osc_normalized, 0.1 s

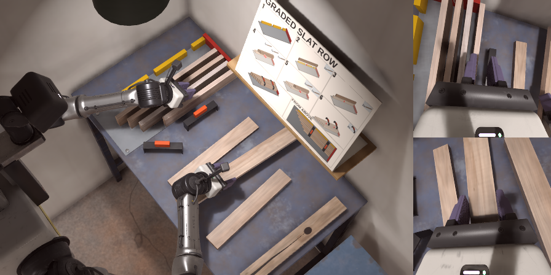R 591 -113 66, 80 -3 -60, -6 -100 -3, 53. L 661 173 140, 77 -4 -64, 1 -100 7, 23. Camera 171 -643 1800, 24 35 -91, 79 -61 -3

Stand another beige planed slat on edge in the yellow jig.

[-0.018, 0.095, 0.100, 0.102, -0.002, 0.013, 0.10, 0.007, -0.015, 0.058, -0.082, 0.002, 0.000, 0.50]
